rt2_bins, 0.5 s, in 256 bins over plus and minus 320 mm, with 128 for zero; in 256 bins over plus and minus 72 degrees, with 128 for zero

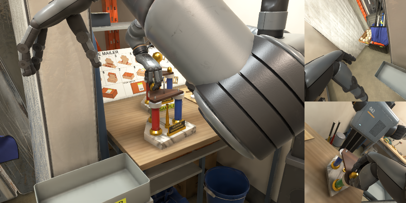R 486 -37 197, 0 0 -100, -98 21 0, 20, tips 17 28 123, 25 64 125, 6 64 125, -13 40 66. L 291 441 408, 0 -1 -100, -64 -77 1, 96, tips 17 13 122, 29 -106 123, 6 -107 125, -18 -107 121. Base. Camera -139 667 509, 62 -69 -38, -75 -66 -3

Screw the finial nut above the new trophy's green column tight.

0 128 128 128 128 128 79 247 128 129 128 128 127 128 128 127 128 128 128 127 128 128 128 128 128 128 0 128 128 128 128 128 128 128 128 128 128 128 128 128 128 128
